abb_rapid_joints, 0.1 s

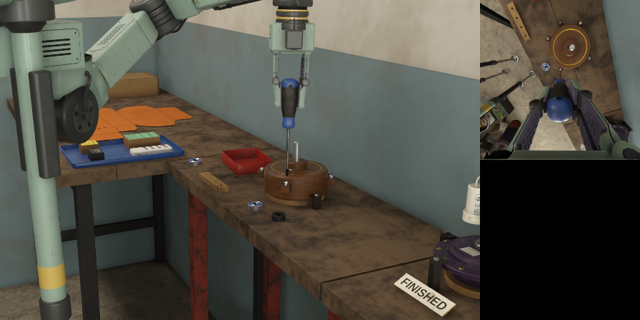R joints -21 116 72 99 59 102 -132, 586 -264 1037, -3 -1 -100, 72 -69 -2, 31. Torso joints 604. Base. Camera -400 -1068 1282, 69 66 -28, 69 -72 0
MoveAbsJ [-21.0,116.3,71.9,98.9,58.7,101.7,-132.2], vmax, fine, tool0;
g_MoveTo 30.6;
Set_torso [604.0];
Set_base [0.0,0.0,0.0];

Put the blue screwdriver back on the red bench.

MoveAbsJ [-15.4,115.2,72.2,95.8,59.0,103.7,-122.6], vmax, fine, tool0;
g_MoveTo 21.6;
